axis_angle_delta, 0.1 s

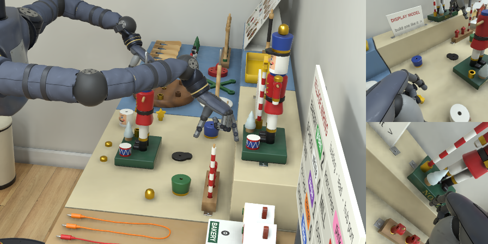R 728 -128 165, -2 -21 -98, 100 -6 0, 71, tips 15 -12 123, 15 106 123, 6 44 74, -10 40 66, -21 39 60. L 453 307 141, -14 -42 -90, -95 33 -1, 46, tips 15 -5 124, 15 -88 125, 6 -43 74, -10 -40 66, -22 -39 59. Base. Camera 668 -1728 953, -2 90 -42, 100 5 5

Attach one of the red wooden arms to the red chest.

right position: 0.0 0.0 0.0; gripper: 6.2; thumb: 0.0 0.9 0.1; index: 0.0 -1.2 0.2; middle: 0.0 0.0 0.0; ring: 0.0 0.0 0.0; little: 0.0 0.0 0.0
left position: 0.0 0.0 0.0; gripper: 4.6; thumb: 0.0 0.1 0.0; index: 0.0 0.0 0.0; middle: 0.0 0.0 0.0; ring: 0.0 0.0 -0.1; little: 0.0 0.0 0.0
